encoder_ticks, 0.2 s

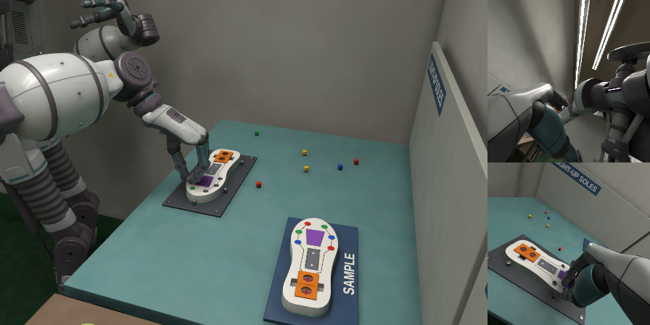R joints -6 61 -21 134 8 -78 79, 417 -356 49, 2 -1 -100, 89 -45 2, 1, tips 21 48 154, 34 72 155, 9 67 154. L joints -8 13 -6 133 127 -93 0, 163 39 345, -87 -49 1, -40 72 -57, 119, tips 21 13 152, 30 -130 154, 6 -130 154. Torso joints 568. Base. Camera 395 -1182 525, 16 86 -48, 99 -17 1
1975,2741,1811,3569,2143,1160,2942,1,21,48,154,34,72,155,9,67,154,1952,2200,1979,3565,3489,990,2052,119,21,13,152,30,-130,154,6,-130,154,568,0,0,2048

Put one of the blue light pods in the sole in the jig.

1975,2741,1811,3569,2143,1160,2942,3,21,47,153,34,73,155,9,69,154,1952,2200,1979,3565,3489,990,2052,119,21,13,152,30,-130,154,6,-130,154,568,0,0,2048
